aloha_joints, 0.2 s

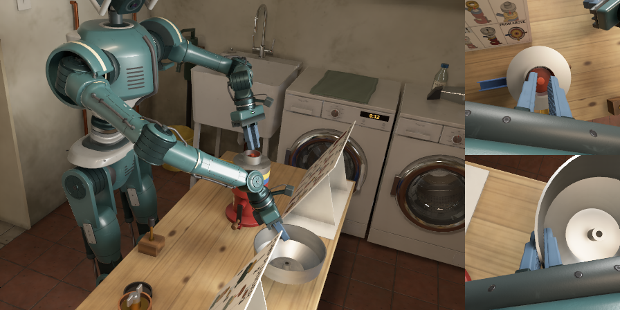R joints 72 18 -108 61 -122 34 37, 643 -94 100, 53 17 -83, 45 -88 11, 7. L joints 65 37 -71 115 -123 87 49, 466 94 272, 34 -15 -93, -39 -92 0, 18. Torso joints 497. Base. Camera 840 -1184 914, -29 84 -46, 93 36 7
[1.143, 0.648, -1.232, 2.001, -2.140, 1.516, 0.851, 0.16, 1.265, 0.315, -1.883, 1.059, -2.137, 0.598, 0.646, 0.06, 0.497, 0.000, 0.000, 0.000]

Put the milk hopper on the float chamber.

[1.151, 0.690, -1.212, 2.029, -2.121, 1.530, 0.856, 0.52, 1.290, 0.329, -1.880, 1.135, -2.196, 0.651, 0.716, 0.00, 0.498, 0.000, 0.000, 0.000]
